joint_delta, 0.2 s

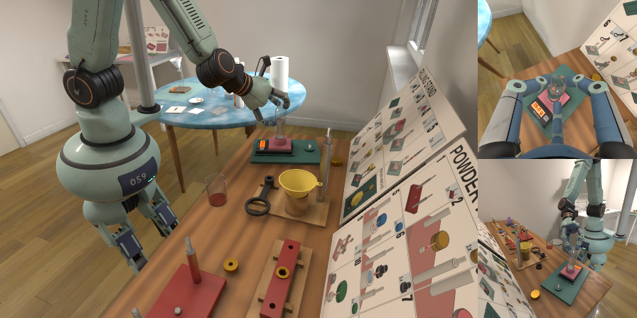R joints -16 16 127 103 39 -30, 425 295 165, 31 75 -59, 75 -57 -33, 42, tips 0 -18 147, 14 12 146, -44 25 147. Torso joints 280. Base. Camera 766 -400 463, -50 69 -53, 83 56 -6

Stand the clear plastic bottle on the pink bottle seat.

R500507501510502487485t500508497i492491495m500500500
